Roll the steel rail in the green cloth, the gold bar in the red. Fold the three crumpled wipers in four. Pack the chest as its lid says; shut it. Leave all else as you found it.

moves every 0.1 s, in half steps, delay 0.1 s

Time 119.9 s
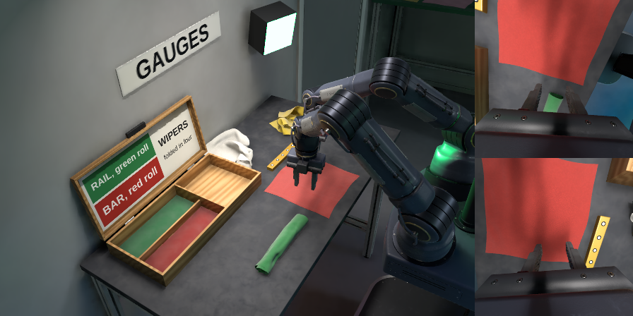C539 R548753566487599494407490536044e597652519 L542747519500600500591500458045e554640458

R395502532521490547500e489512523
R400496541526496547500e490514525
R408492553531502545500e489516528
R428492565535510538500e490516530
R448492575537516529500e489516532
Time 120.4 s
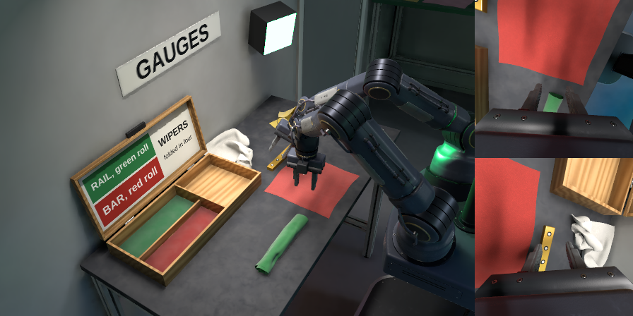C539 R521754576448585511418447523044e594656525 L542747519500600500591500458045e554640458

R475498584538526519500e490518534
R502506584537532506500e492518533
R530520581532538493500e492522533
R549528567525538483500e492522533
R541524538512538483500e496518540
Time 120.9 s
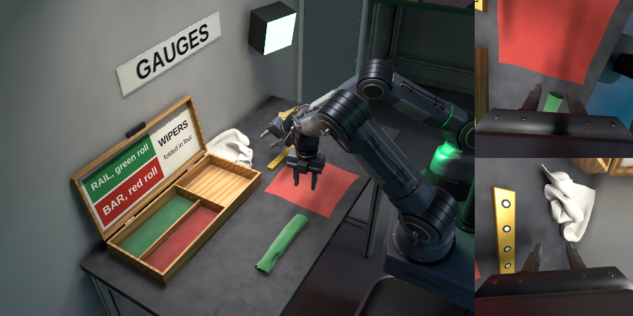C539 R515755595444569546430431519044e592661533 L542747519500600500591500458045e554640458

R521512516502536486500
R515502508492534484500
R521498503481530480500
R527496491470524477500
R528494475463516476500
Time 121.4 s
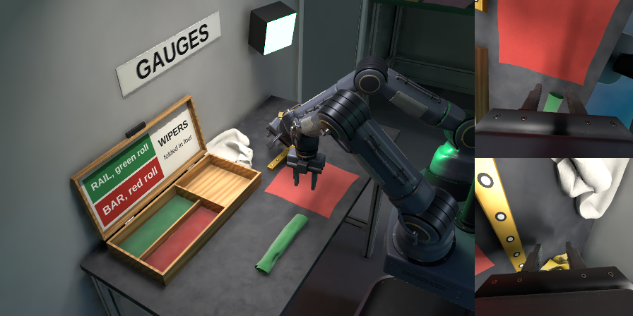C539 R523759603477576560429444544044e593664547 L542747519500600500591500458045e554640458

R525490465457510477500
R520484459454504480500e516510546
R514478457454498485500e514510538
R510472457457494490500
R508472462462492495500
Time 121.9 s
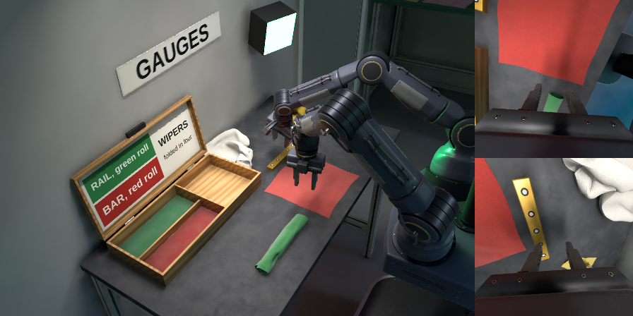C539 R528757595497595532426477563044e598665560 L542747519500600500591500458045e554640458

R506474468470492497500
R505476475475492499500
R504482485484494499500
R503490492491498500500
hold
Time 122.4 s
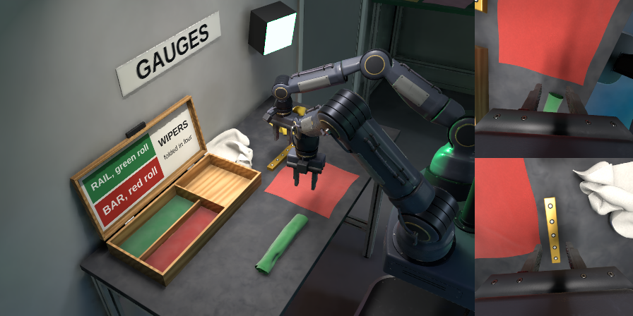C539 R530750586500600501421499561044e602666567 L542747519500600500591500458045e554640458

hold
R500518500
R498538501500500500497
R498550501
R500548500
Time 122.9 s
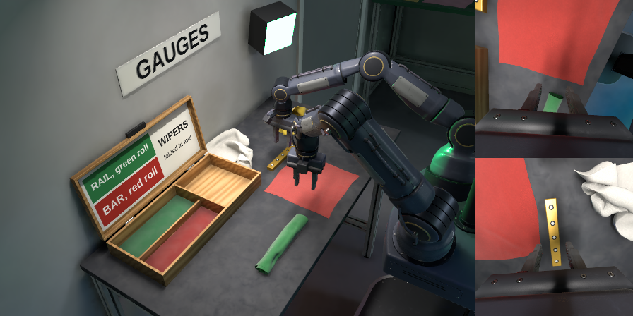C539 R529754586500600500421500561044e601668568 L542747519500600500591500458045e554640458

R502548499
R502544499
R502538499
R502530499
R502518499
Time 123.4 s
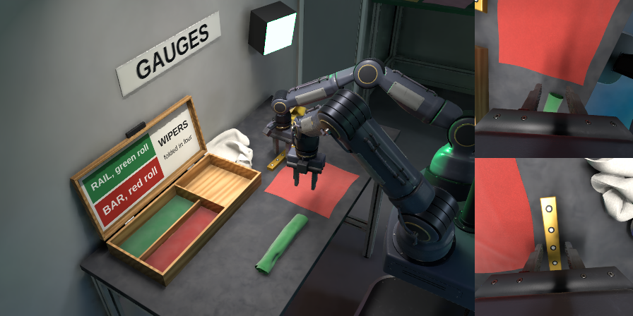C539 R529766586500600500421500561041e598675568 L542747519500600500591500458045e554640458

hold
hold
hold
hold
R502498499500500500491
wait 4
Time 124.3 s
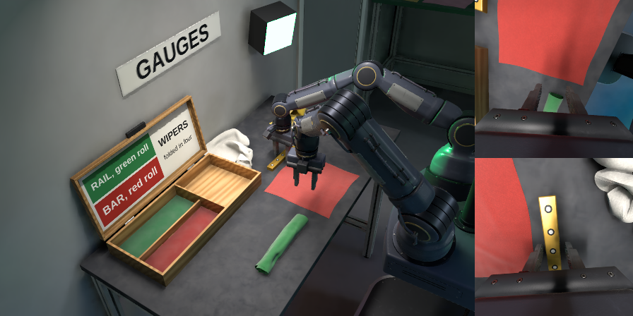C539 R529769586500600500421500561041e598676569 L542747519500600500591500458045e554640458

R502498499500500500491
hold
R502498499500500500491
hold
hold
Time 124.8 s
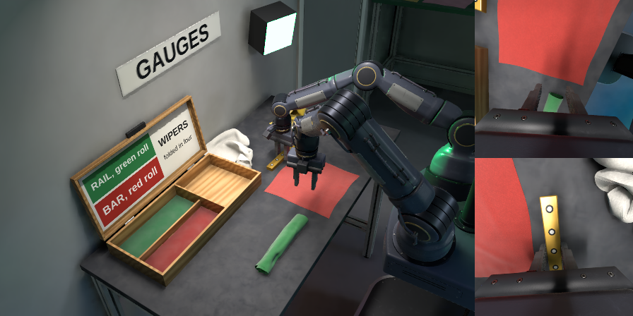C539 R529769586500600500421500561026e598676569 L542747519500600500591500458045e554640458

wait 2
R502486499 L503498492500492500500
R503474496 L504498482500482500500
R504466494 L506498477500476500500
R507468492 L508500476500472500500
R507474492 L507500479500472500500
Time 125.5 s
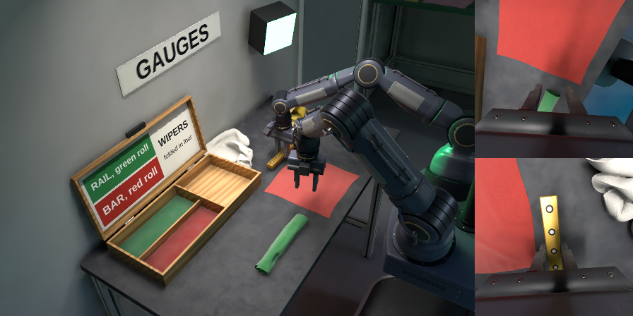C539 R529765586500600500421500561025e599673568 L542747516500600500595500468045e555638457

R508480489 L510498479500472500497
R513488485500498500500 L511498481500472500497
R517492480 L513500480500470500500
R521494471 L513500480500470500500
R527494464 L513498480500470500500
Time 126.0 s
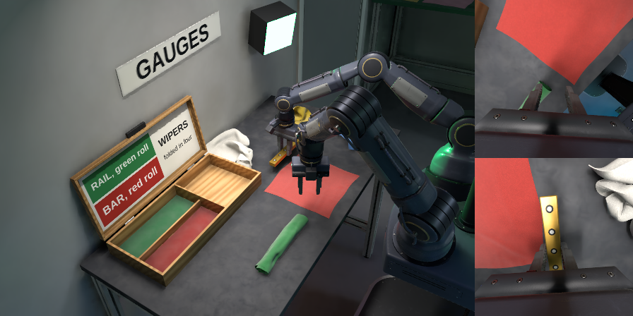C539 R532761583500600500420500560025e601668568 L545747511500600500600500495042e558636454

R530494458500498500500 L513498482500468500500
R535494453 L515500481500468500500
R536494451500498500500 L515500481500468500500
R539494445 L513500482500468500500
R540494442500498500500 L516502483500468500500
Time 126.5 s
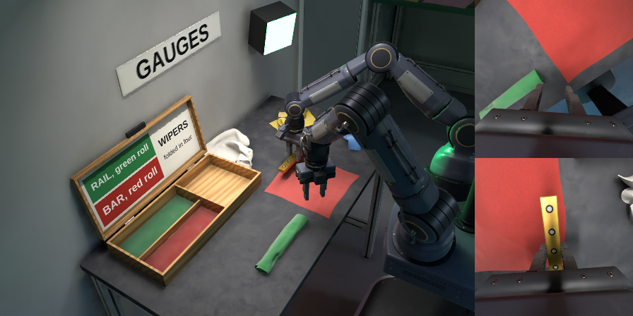C539 R540760571500600500420500560025e606658565 L548747506500600500597500525042e562633453

R540496442 L514502484501466502500
R541496444499498498500 L516500483500466500500
R541496444 L514500484500466500500
R538496447500498500500 L515502486500468500500
R538498450 L515502486500468500500
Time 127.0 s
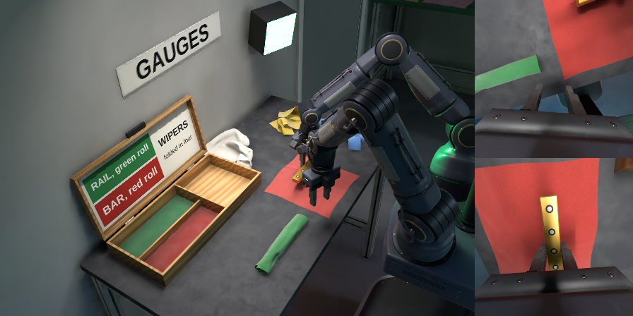C539 R550759556500600500419500558025e610650559 L551748502500600500584500554042e566630452

R537506453 L517502489500468500500
R535516453 L518504491500466500500
R530526461 L517506494500468500500
R521532471 L514506497500476500500
R511528486 L509504500500484500500
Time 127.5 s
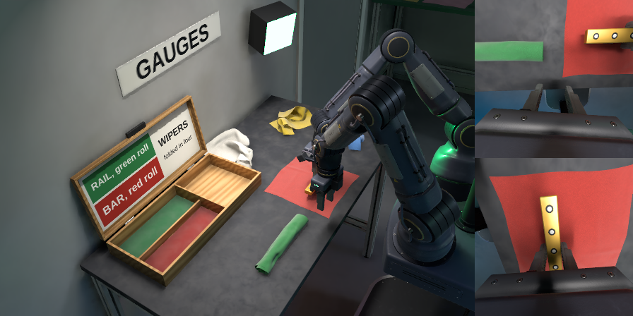C539 R558762545500600500418500558025e610646554 L555749499500600500566500575042e569629452

R504520496 L504502498500492500500
R502510499 L502502499500496500500
L502500499
hold
hold
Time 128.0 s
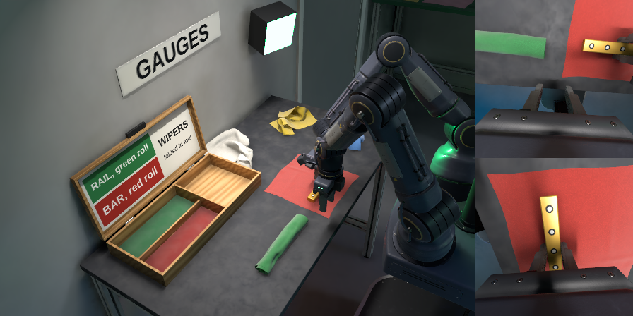C539 R560768542500600500418500558025e607648553 L556750499500600500558500582042e569629453

R502498499500500500517
hold
hold
hold
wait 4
R501476502 L502500499
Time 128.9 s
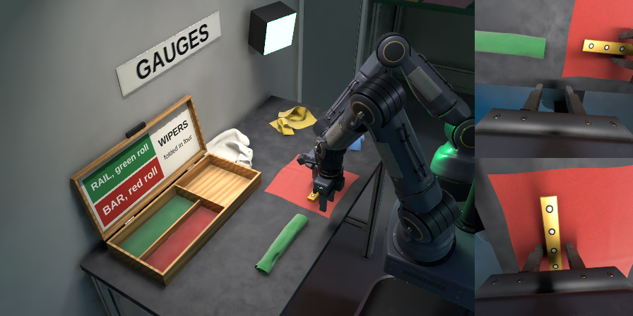C539 R560768542500600500418500558042e608648553 L556750499500600500558500582042e569629453

R503456501 L502502499
R503456501
R504470500500504500500 L503502501
R507482501500510500500 L503502501
R513486503500514500500 L504502503
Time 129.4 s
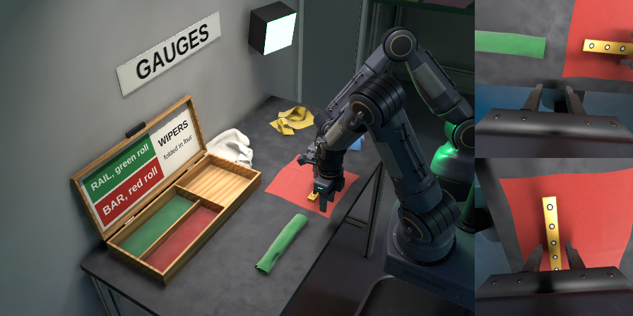C539 R560761542500600500419500558042e612644553 L556750499500600500558500582042e569629454

R519488506500520500500 L504502504
R524488508500526500500 L503502505
R527490509500530500500 L504502504
R527492509500534500500 L505502506
R530494510500536500500 L505502506
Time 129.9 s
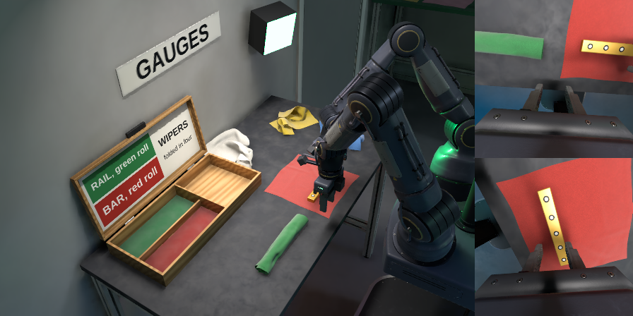C539 R565757544500600500431500572042e617640552 L557751500500600500558500582042e569629455

R532494511500538500500 L506502508
R532494511500538500500 L506502508
R530494510500538500500 L505504506
R529496508500538500500 L504504507
R526498507500534500500 L504504507
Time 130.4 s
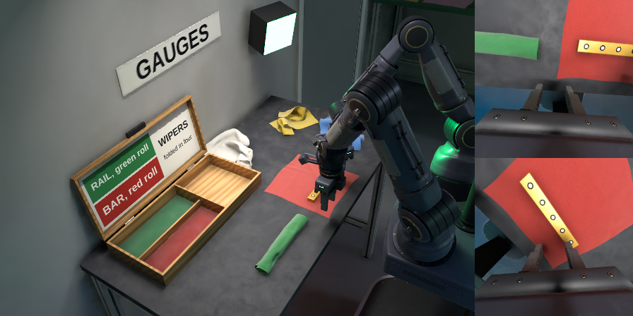C539 R573756547500600500463500593042e622636550 L558752502500600500558500582042e569630458

R525498505500534500500 L506502508
R522498504502532499500 L506502508
R522500504502534499500 L506504508
R523500502500534500500 L506506508
R524500504500538500500 L507506510
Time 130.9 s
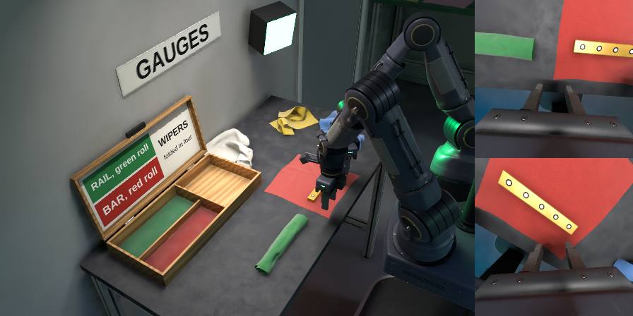C539 R579756548500600500494500600042e624633548 L559754505500600500558500582042e568631461

R523502502500538500500 L505504511
R521504503500538500500 L505504511
R521504503500538500500 L507506510
R521504503500536500500e501496484 L508506512
R521504501500534500500e499496485 L507506510
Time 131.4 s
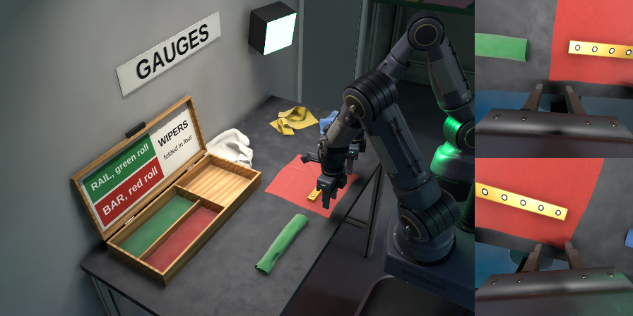C539 R584757549500600500526500597042e626631545 L560755507500600500558500582042e568632464

R518504500500532500500e496498488 L506508508
R518506500500528500500 L505510506
R513508500500522500500 L505512506
R509508500500516500500 L504512504
R506512499500510500500 L503514501
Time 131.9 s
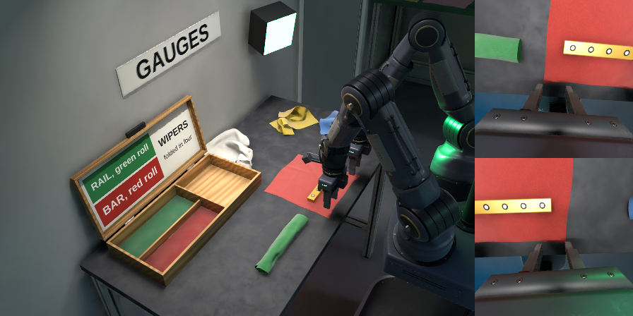C539 R589758550500600500553500585042e625631542 L562758510500600500558500582042e568633468

R506518499 L502520499
R504528498 L502528499
R502532499 L502534499
R500522500 L500522500
hold
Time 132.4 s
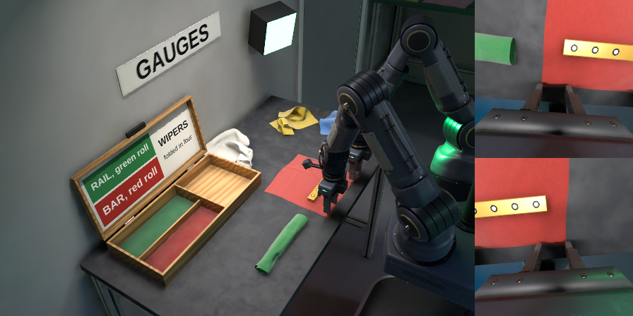C539 R590765550500600500558500582042e620634543 L562765510500600500558500582042e567637474

hold
hold
R502504499 L502504499
R502508499 L502508499
R502512499 L501512497
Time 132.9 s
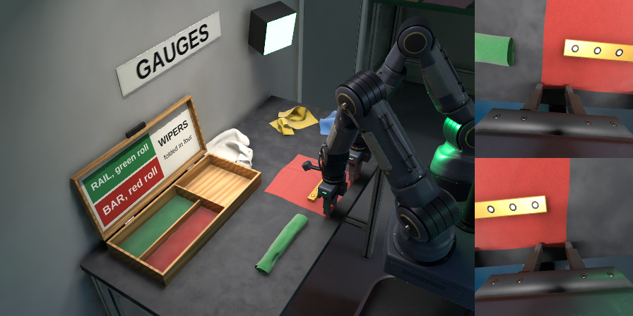C539 R590766550500600500558500582042e619635543 L562766511500600500558500582042e566638475

R501512497 L499512498
R499512498 L499512498
R500508500 L502508499
R502504499 L502504499
hold
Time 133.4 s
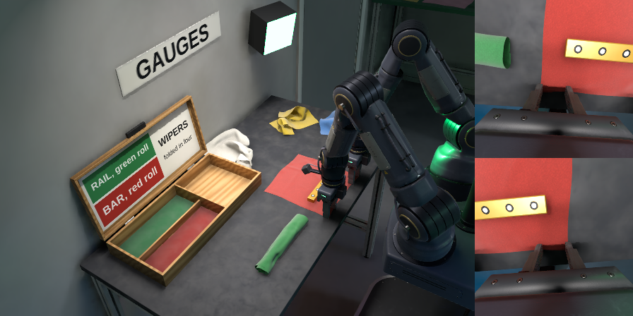C539 R590769550500600500558500582042e616637544 L562769510500600500558500582042e566639478

hold
R502502499500500500492 L502502499500500500492
hold
hold
hold
hold
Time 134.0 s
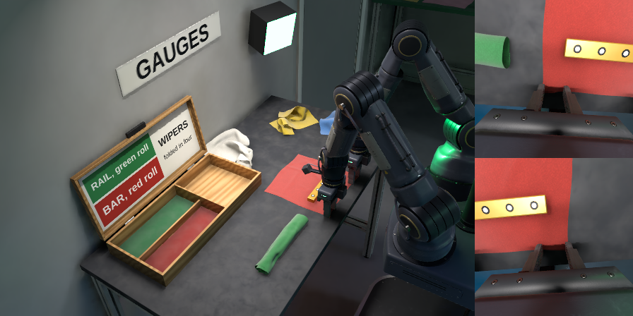C539 R590769550500600500558500582037e616637543 L562769511500600500558500582034e566639478

hold
R502502499500500500494 L502502499500500500494
R501502497 L503502501
R500502496500500500494 L504502503500500500494
R499502494 L504502503
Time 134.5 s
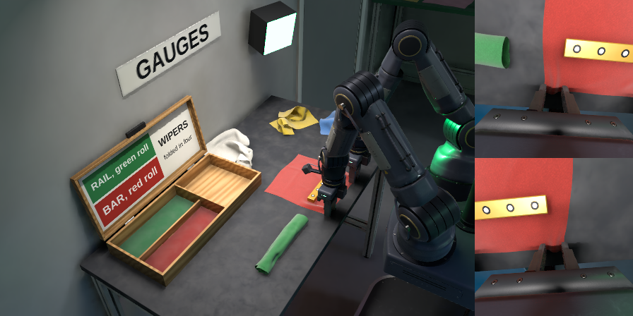C539 R590769550500600500558500582023e616637543 L562769511500600500558500582023e566639478

R499502494500500500494 L505502502500500500494
R499502494 L506502504
R499502494500500500494 L506502504500500500494
R499502494 L504502504
R500502496499500498496 L504502503500500500497
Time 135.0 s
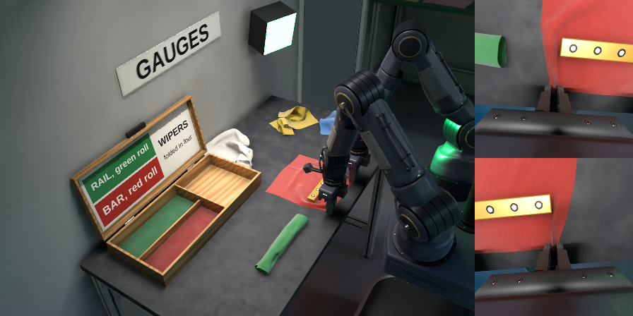C539 R589769548499600500558500582011e615637542 L563769512500600500558500582011e566640479

R497502495 L504502504
R498502496500500500495 L504502504500500500495
R497502495 L506502504
R499502494 L505502502
R499502494 L504502503
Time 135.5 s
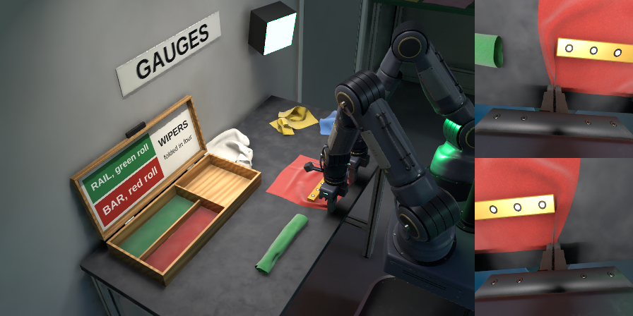C539 R588769547500600500558500582002e615637542 L563769513500600500558500582002e567640479

R500502496 L504502503
hold
hold
hold
R501494502498500496500 L501494502496500497500
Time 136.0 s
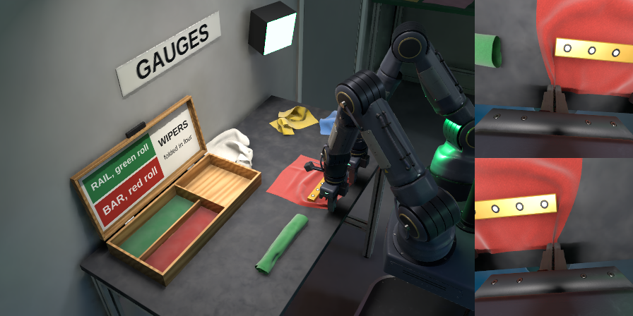C539 R588769547500600500558500582002e615637541 L564769514500600500558500582002e567640480

R501486506496500493500 L499486503496500496500
R497478508494500492500 L498478505494500492500
R497474508493500490500 L496474504493500490500
R494472510492500488500 L494472505492500488500
R490474512491500487500 L490472507491500487500
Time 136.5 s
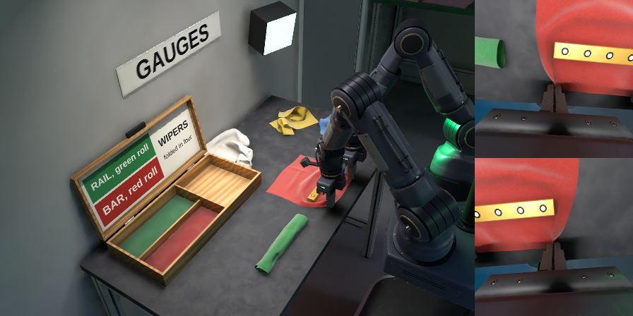C539 R587765548506600496557500582002e617636544 L563765515505600495558501582002e564640477

R487476511490500485500 L487474509490500485500
R486476512487500484500 L482476509489500483500
R484478513487500484500 L480480510488500481500
R483482515487500482500 L481482512487500482500e465532506
R480486514488500481500 L481486512487500482500e468536512
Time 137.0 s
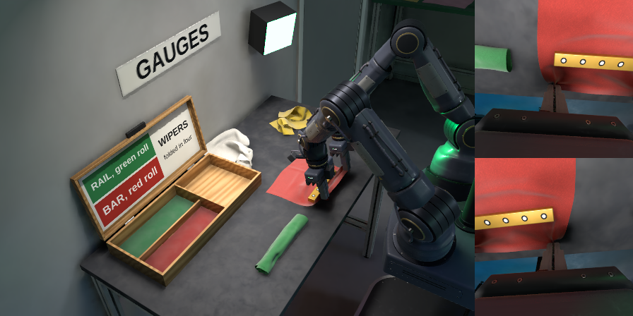C539 R583758552521596485558500582002e617638549 L558758518522596485558500582002e557643474

R479488515488500481500 L478488513488500481500
R479492515487500482500 L478492513488500481500
R481494516487500482500 L479494515487500482500
R479500517486500480500 L479500515486500480500
R477506516486500480500 L479504515486500480500
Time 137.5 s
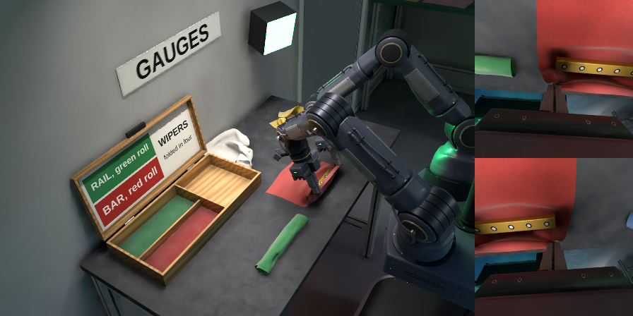C539 R577756557538589473558500582002e609647554 L552756522538589473558500582002e550653478

R479510515488500481500 L478510513487500484500
R484510513490500485500 L482512513488500486500
R487512509492500488500 L487514509492500488500
R488516508493500490500 L488516508493500490500
R492516506496500493500 L491516504495500494500
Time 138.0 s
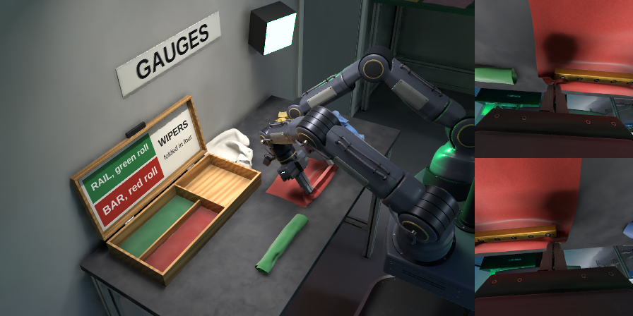C539 R572758560550580465558500582002e600662559 L547759525549580465558500582002e545667486

R496516504497500495500 L495516503496500496500
hold
R502504499 L500502500
hold
hold
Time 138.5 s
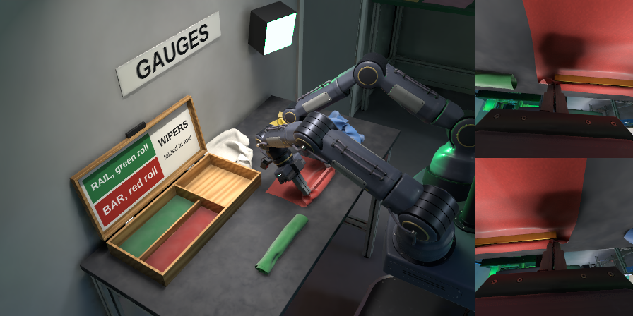C539 R571762561553576463558500582002e597668560 L546762526552577463558500582002e544673489

R500496500494500492500 L500498500493500490500
R498494501487500482500 L498496501488500481500
R496498502484500477500 L498496501484500477500
R499498503485500479512 L497496499485500479512
R504500503491500487500 L499500498491500487500
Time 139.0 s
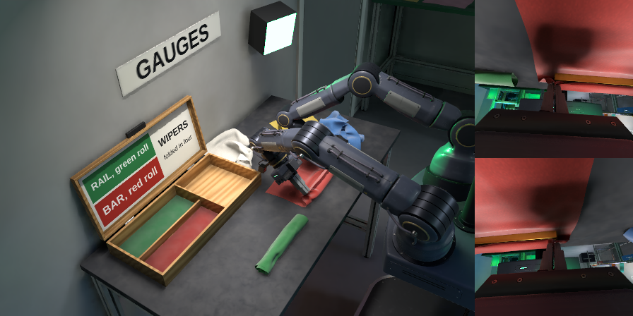C539 R570761562562565456558500582002e594676562 L545761527562565456558500582002e543682492

R505502502497500495524 L500502496496500496524
R504504504 L496504493
R502504508500500500514 L493506495500500500526
R499506512 L489506496
R498506514501500502500 L486504498501500502500
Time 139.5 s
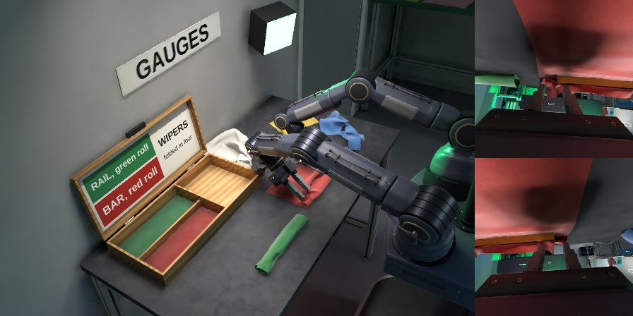C539 R570762564564562455558500582033e592682563 L543762526564561454558500582034e542688494

R492504515507500510500 L483504502507500510500
R488504517513500518500 L480504505513500518500
R485502514516500523500 L481502507516502523500
R484498513516500523500 L483498511517502525500
R483486511516500523500 L484486513517500525500
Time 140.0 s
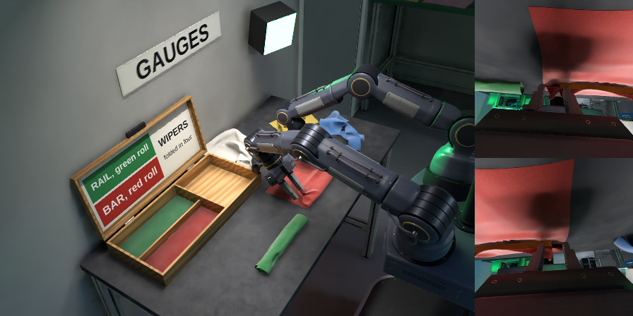C539 R567764568557571460558500582033e594679563 L539764527557571459558500582034e542684492

R487474509516500523500 L485474510516500523500
R494464505516500523500 L493466504516500523500
R498462501516500523500 L498462501515500521500
R502474499510500515500 L502474499511500513500
R502490499 L502490499
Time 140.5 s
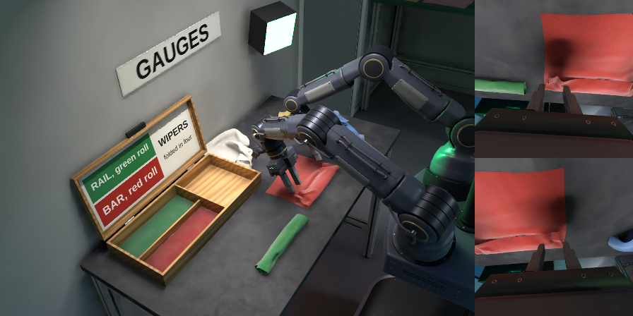C539 R564756570539588472558500582033e600662560 L536756529539588472558500581034e545667486

hold
hold
hold
hold
R501496497500492504500 L504496498505506502500
R503494496497484508503 L505494497510514502500
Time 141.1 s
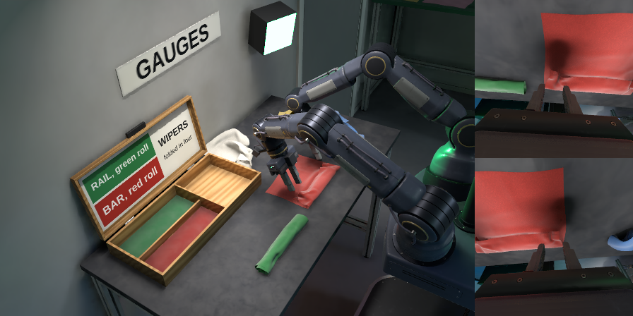C539 R564756570538588473557501582033e601660560 L536756529538588473558500581034e546665485

R504492496496480511500 L505492497512518501500
R504492496496478513500 L508494498512522501503
R504494494496476515500 L508494498514524502500
R504494494496474515500 L509494500516524501500
R504494491496474515500 L508494498514526502500
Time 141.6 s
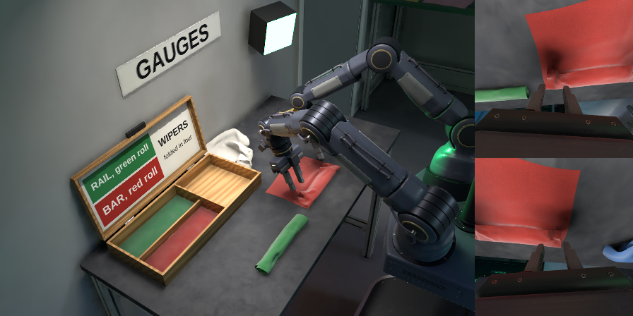C539 R565755569533592477539509592036e605655560 L537755529532592477573491568034e546661482

R505494493496472515500 L510494497514528502500
R505494493498470514500 L511494499514528502500
R504494494498470514503 L510496497514528502500
R504496491498470514500 L510496497515530504500
R505496493497470513500 L510496497513530504503
